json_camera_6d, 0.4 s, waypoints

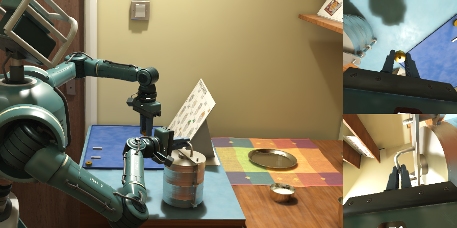R 46 94 1615, 77 -8 63, -12 96 27, 7. L -92 66 1746, -5 95 31, -63 -27 73, 24. Base. Camera 797, 5 -95 -31
{"right": {"position": [0.046, 0.094, 1.615], "rotation": [0.622, 0.283, -0.730, -0.116, 0.955, 0.272], "gripper": 0.007}, "left": {"position": [-0.092, 0.066, 1.746], "rotation": [-0.779, 0.160, -0.606, -0.625, -0.272, 0.731], "gripper": 0.024}, "base": [0.000, 0.000, 0.000]}

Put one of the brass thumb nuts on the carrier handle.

{"right": {"position": [0.046, 0.096, 1.616], "rotation": [0.623, 0.282, -0.730, -0.119, 0.956, 0.268], "gripper": 0.000}, "left": {"position": [0.013, 0.030, 1.673], "rotation": [-0.753, 0.170, -0.636, -0.657, -0.264, 0.707], "gripper": 0.000}, "base": [0.000, 0.000, 0.000]}
